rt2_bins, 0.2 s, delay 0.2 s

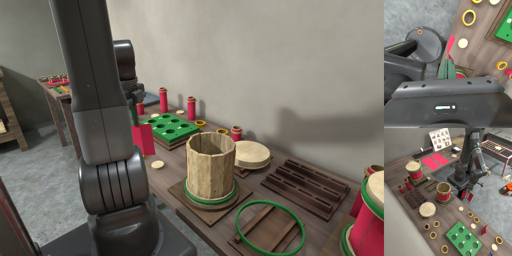R 250 281 1088, 4 1 -100, 92 39 4, 0. Base. Camera -60 -371 1401, 59 67 -44, 74 -67 -2

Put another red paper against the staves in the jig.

0 128 83 120 129 128 93 255 128 128 128
